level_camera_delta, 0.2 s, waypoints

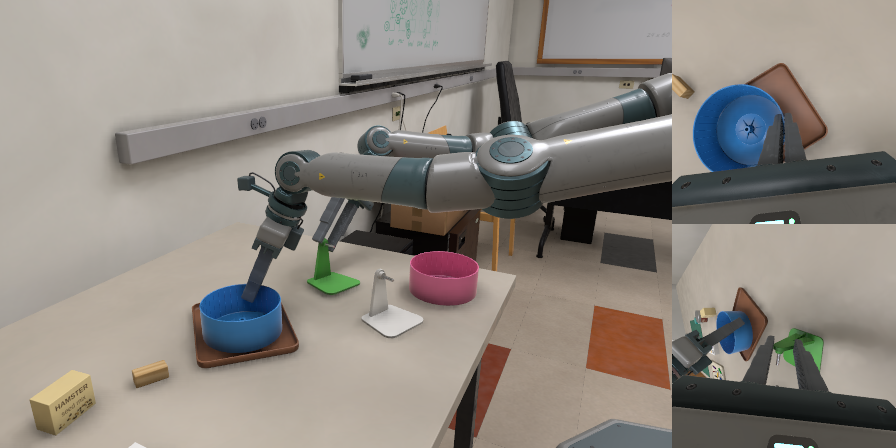R -28 400 1028, -46 73 -51, 53 68 51, 33. L -165 436 857, -40 91 5, 11 -1 99, 4. Camera 487, 0 33 94, 100 1 0

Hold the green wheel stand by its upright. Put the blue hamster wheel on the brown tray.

R500505500500500500495 L500506500499500500496
